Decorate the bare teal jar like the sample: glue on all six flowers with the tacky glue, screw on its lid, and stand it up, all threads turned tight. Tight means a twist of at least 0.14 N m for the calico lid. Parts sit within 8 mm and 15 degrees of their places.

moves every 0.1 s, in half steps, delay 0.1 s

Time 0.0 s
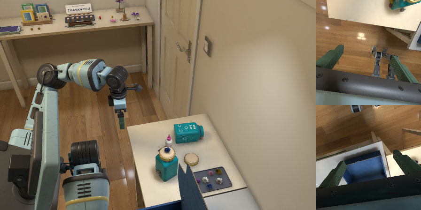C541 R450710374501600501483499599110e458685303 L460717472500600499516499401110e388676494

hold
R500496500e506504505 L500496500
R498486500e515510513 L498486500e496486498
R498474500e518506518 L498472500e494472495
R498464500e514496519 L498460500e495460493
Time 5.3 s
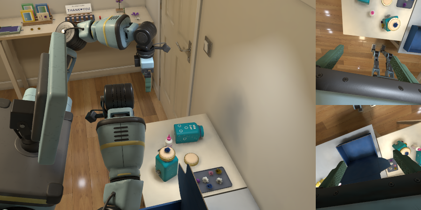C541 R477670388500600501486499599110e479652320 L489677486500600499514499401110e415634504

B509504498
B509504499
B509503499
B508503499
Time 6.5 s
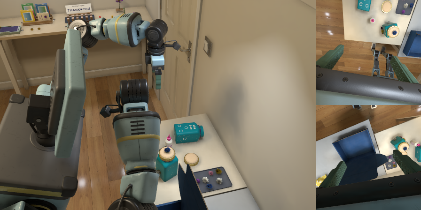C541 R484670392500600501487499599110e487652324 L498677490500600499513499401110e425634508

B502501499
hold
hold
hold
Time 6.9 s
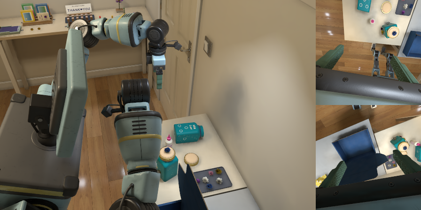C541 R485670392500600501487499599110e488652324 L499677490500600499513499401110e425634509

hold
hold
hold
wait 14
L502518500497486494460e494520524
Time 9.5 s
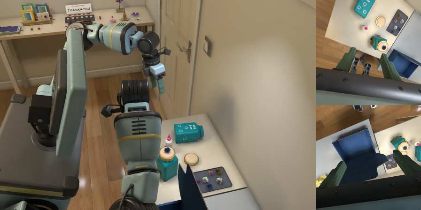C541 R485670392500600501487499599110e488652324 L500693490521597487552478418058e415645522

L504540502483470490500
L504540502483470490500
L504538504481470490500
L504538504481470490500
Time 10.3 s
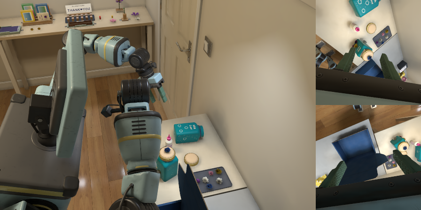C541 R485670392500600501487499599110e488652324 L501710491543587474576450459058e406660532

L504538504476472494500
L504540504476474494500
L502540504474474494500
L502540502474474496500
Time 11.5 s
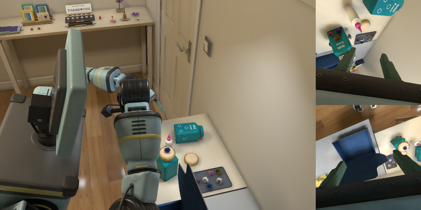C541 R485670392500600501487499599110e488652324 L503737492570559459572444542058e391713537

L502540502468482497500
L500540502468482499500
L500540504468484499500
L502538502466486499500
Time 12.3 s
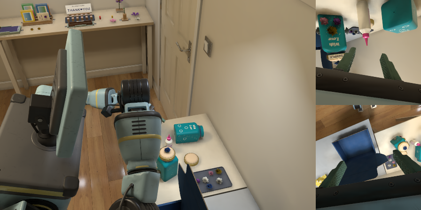C541 R485670392500600501487499599110e488652324 L504754493581535452557476578058e382739524

L500538502466490499500
L500540502466492501500
L500536502466492501500
L500520502480494500500
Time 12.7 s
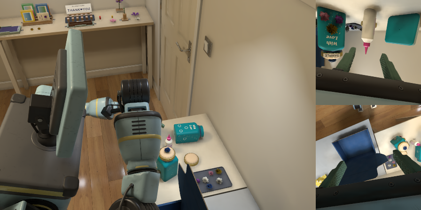C541 R485670392500600501487499599110e488652324 L504762494584522450551498586058e381750514

L500506500494498499500
hold
hold
L519512488
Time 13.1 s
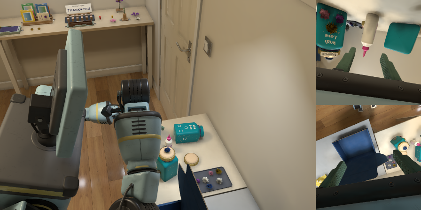C541 R485670392500600501487499599110e488652324 L504763494584521451550500586058e380752513

L539524473
L545528468
L545530470
L543528472
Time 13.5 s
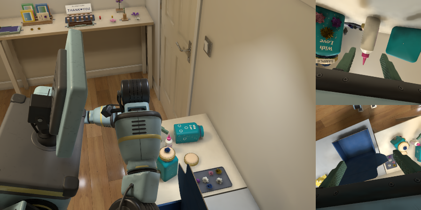C541 R485670392500600501487499599110e488652324 L512767488584521450551500586058e389756511

L539524473
L532518479
L523514486
L513508493
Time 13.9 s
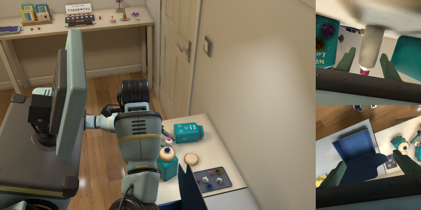C541 R485670392500600501487499599110e488652324 L520772482584521450551500586058e396759508

hold
hold
L498500500502500500475
hold
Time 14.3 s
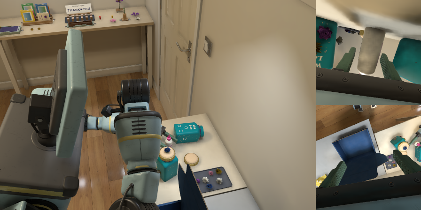C541 R485670392500600501487499599110e488652324 L521772482584521450551500586057e397759508

hold
hold
L500496500
L500472498
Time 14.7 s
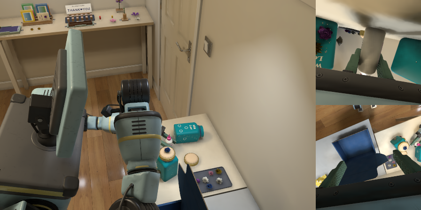C541 R485670392500600501487499599110e488652324 L521772482584521451551499586035e397759508

L498448498502500500500
L488446501514500495500
L478458502527502490500
L476464502533504487500
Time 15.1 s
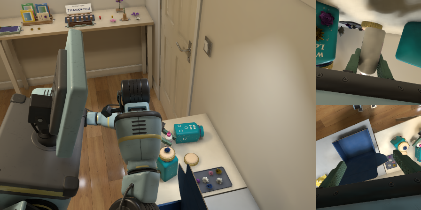C541 R485670392500600501487499599110e488652324 L519763482585523452551492586035e394752515

L478468504535506487500
L480470504535506489500
L480472504533506489500
L481472506535508487500
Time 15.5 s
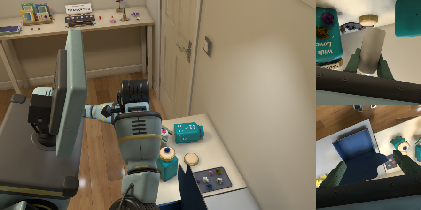C541 R485670392500600501487499599110e488652324 L513755483586527456552462577035e390746521

L483474507535508489500
L485478507535506489500
L487478507535506489500
L487480509535508491500
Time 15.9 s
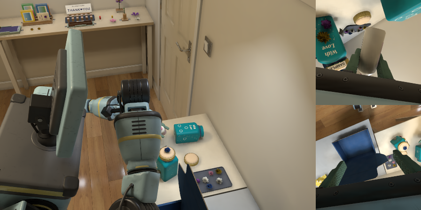C541 R485670392500600501487499599110e488652324 L509750484586531460551438560035e387740525

L489480509533508491500
L491484509535508491500
L493484509535510491500
L495486510535510491500
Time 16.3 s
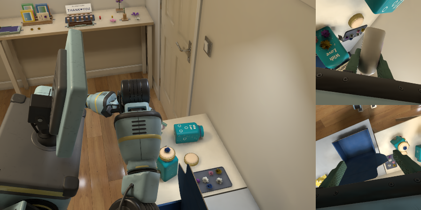C541 R485670392500600501487499599110e488652324 L507747486586535463549422538035e386733528

L495488512535510491500
L497488514535510491500
L499488512535510491500e503462516
L501490512535510493500
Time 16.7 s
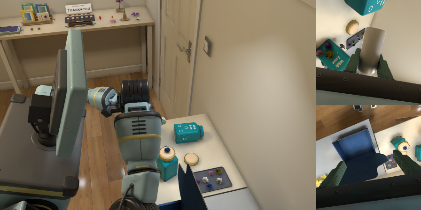C541 R485670392500600501487499599110e488652324 L506745489586538467545412516035e386726532

L503494512535510493500
L503496514535510493500
L505496514535512495500
L507496515537512495500
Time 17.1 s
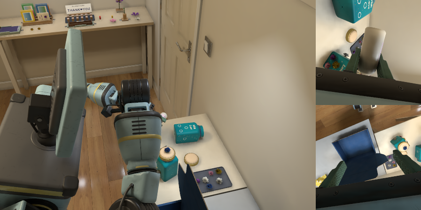C541 R485670392500600501487499599110e488652324 L507743492586542471540409488035e388718535

L509498515535512495500
L511500515535512495500
L511500517535512495500
L513500517535512495500
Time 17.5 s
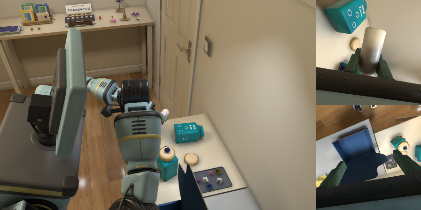C541 R485670392500600501487499599110e488652324 L509743495585546475533416457035e391711537

L514502517534512497500
L514504517534512497500
L516506518534514497500
L518508518534514497500
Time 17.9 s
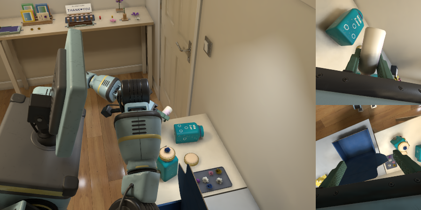C541 R485670392500600501487499599110e488652324 L512744498585549479526427436035e395708538

L518508518534514499500
L518510518534514499500
L522510518534514499500
L522514518534514499500
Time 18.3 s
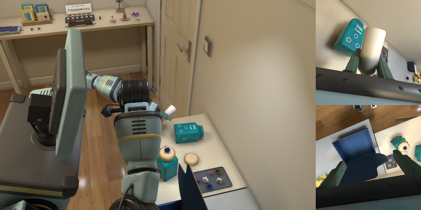C541 R485670392500600501487499599110e488652324 L517746502584552483517447417035e399712537

L524514518534516501500
L526514518534516501500
L529514517532516501500
L529516517532516501500
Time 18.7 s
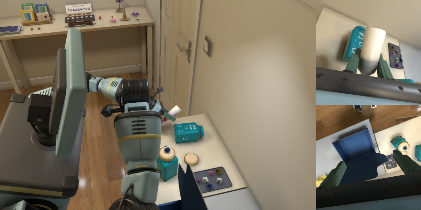C541 R485670392500600501487499599110e488652324 L524750506582556488504473404035e404717536

L528516519534516501500
L530518519534516501500
L531518517530516501500
L519510510518510502500
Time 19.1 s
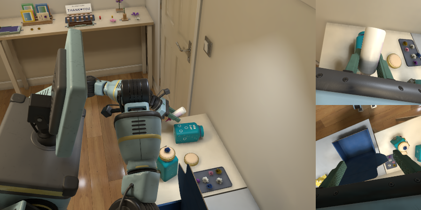C541 R485670392500600501487499599110e488652324 L530753510581558492494495400035e411721534

L506502505
hold
hold
L520506498
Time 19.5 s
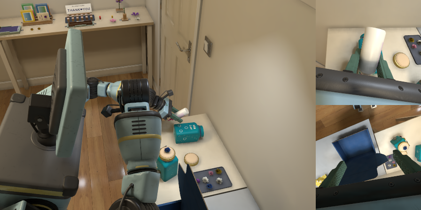C541 R485670392500600501487499599110e488652324 L531754511580559493491500400035e412722534

L541512494
L547514490
L547512492
L547512494
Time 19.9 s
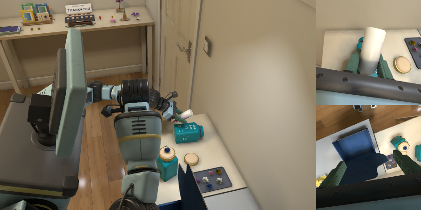C541 R485670392500600501487499599110e488652324 L540757509580559493491500400035e421728529

L543512494
L524516496
L508518499
L500514500
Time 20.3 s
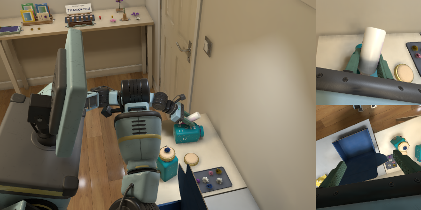C541 R485670392500600501487499599110e488652324 L547760508580559493491501400035e426731525

L498508500
hold
L500500500
L501488492
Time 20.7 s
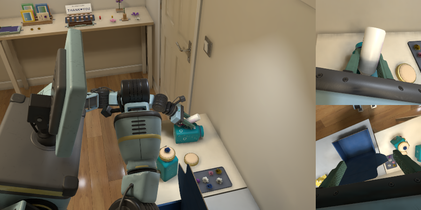C541 R485670392500600501487499599110e488652324 L547761508580559493491501400035e426731525

L504480480
L508484461
L509496447
L505508462
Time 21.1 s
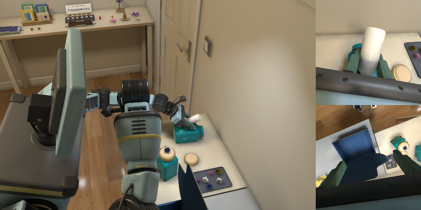C541 R485670392500600501487499599110e488652324 L548758502580559493491500400035e429733523

L501516488
L500514500
L500508500
L500504500
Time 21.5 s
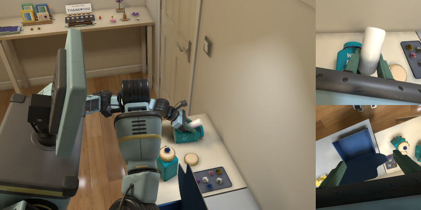C541 R485670392500600501487499599110e488652324 L548761499581559493491500400035e429734522

L500500500
L506490505
L513480511
L530484525
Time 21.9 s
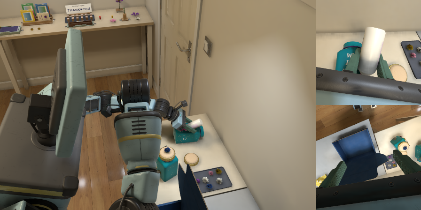C541 R485670392500600501487499599110e488652324 L550759500580559493491500400035e430734522

L539494532e531486495
L528508523
L509514511
L500512502
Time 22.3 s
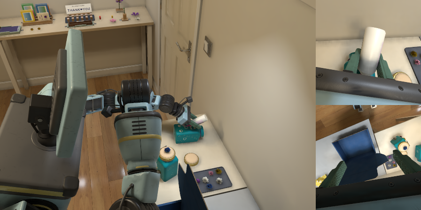C541 R485670392500600501487499599110e488652324 L556760504580559493491500400035e435732521

L498508500
hold
hold
hold
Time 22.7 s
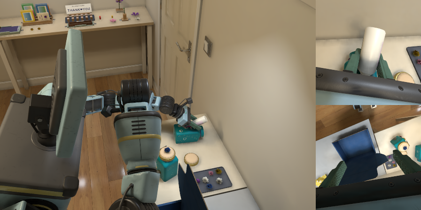C541 R485670392500600501487499599110e488652324 L556761504580559493491501400035e434733521

L494470497
L485440491
L459430482
L436442470
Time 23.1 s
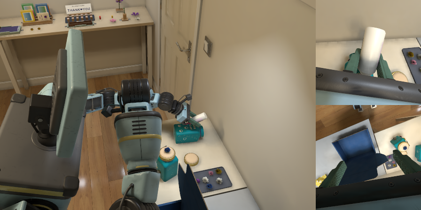C541 R485670392500600501487499599110e488652324 L551751502580559493491501400035e432730524

L423456465
L415468460
L413472458
L419472461500500498500
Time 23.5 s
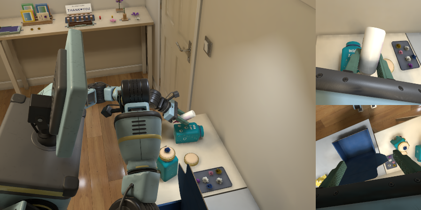C541 R485670392500600501487499599110e488652324 L533743494581559493491501400035e419725531

L450484475
L483494490
hold
hold
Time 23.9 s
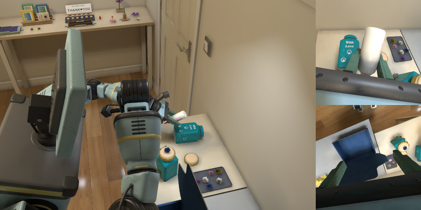C541 R485670392500600501487499599110e488652324 L526741491581558493491501400035e415723533

hold
hold
B500501500
B500504502
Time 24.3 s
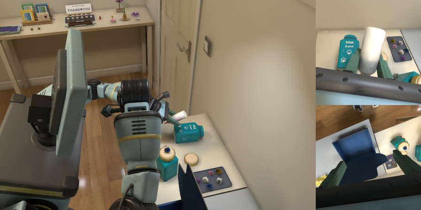C541 R485670392500600501487499599110e488652324 L526741491581558493491501400035e415723533

B499509504
B498515506
B498520508
B497523510
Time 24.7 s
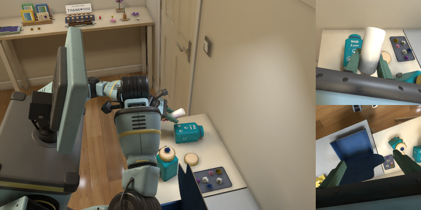C541 R484670399500600501485499599110e487652332 L523741499581558494493501400035e411723539

B497527512
L500500500 B496530513
B496532514
B496534514
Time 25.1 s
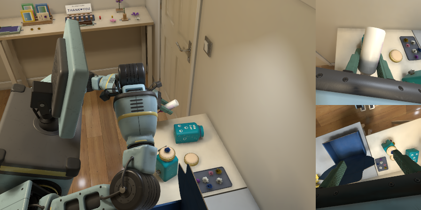C541 R480670416500600501481499598110e486652348 L515741517581558497497500400035e402723552

B496536515
B496537516
B496536516
B496536515
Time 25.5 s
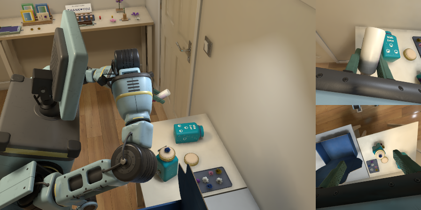C541 R475670435500600501477499597110e484652368 L505741538581558501501500400035e390723568

B496535515
B496532514
B496529513
B497526511
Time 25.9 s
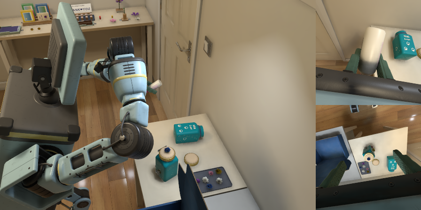C541 R469670453500600501473499596110e482652386 L495741557581558505506500400035e379723581

B497523509
B498519508
B498514506
B499509504
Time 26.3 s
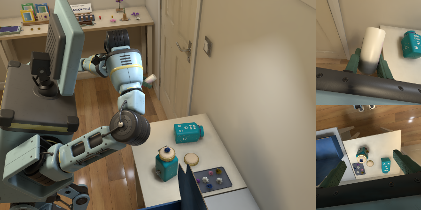C541 R465670463500600501470500595110e480652397 L489741568581558507508500400035e372723589

B500504502
B501503502
B503505505
B505509510
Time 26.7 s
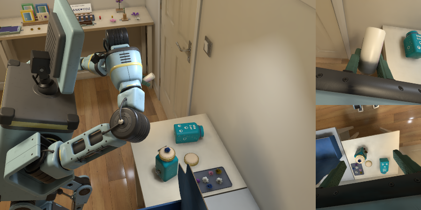C541 R465670466500600501469499595110e480652400 L487741571581558508509501400035e371723591

B508514515
B510519519
B512523524
B514527527
